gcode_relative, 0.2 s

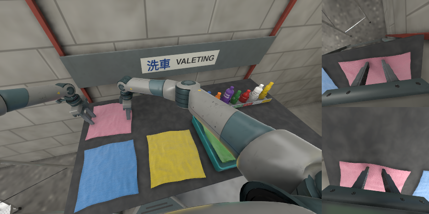R 692 92 20, 0 14 -99, -100 4 0, 47. L 701 325 19, -1 -14 -99, 100 -4 0, 47. Base. Head -12 48. Camera 135 -14 685, 65 -14 -75, -21 -98 0

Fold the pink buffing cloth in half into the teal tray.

T1 G91 G1 X1.4 Y0.9 Z-3.2
T2 G91 G1 X1.5 Y-0.2 Z-3.3
